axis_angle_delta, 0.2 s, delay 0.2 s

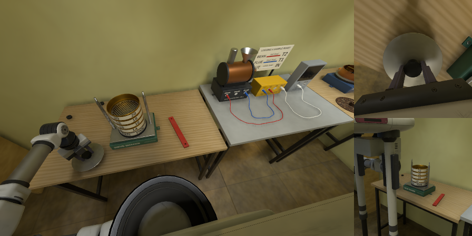R 612 387 45, 1 0 -100, 71 -71 1, 40. Base. Camera 246 -15 674, 63 -13 -77, -20 -98 0

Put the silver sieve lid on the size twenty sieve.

position: -0.3 -2.4 9.3; rotation: 0.04 0.00 -1.00 3.6; gripper: 0.1
